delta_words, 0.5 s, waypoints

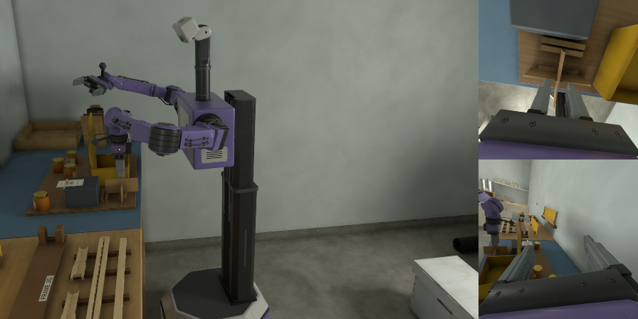R -687 391 1990, -23 -2 -97, -88 -41 21, 91. L -440 632 1577, -2 100 0, -19 -1 98, 30. Base. Camera 741, 1 34 94, 100 -2 0

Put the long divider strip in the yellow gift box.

R left 33 down 68 near 49 tipnear 10 cw 29 tipright 11 close 14 L right 1 up 3 near 18 tipaway 6 cw 26 tipleft 10 open 3 B500500500
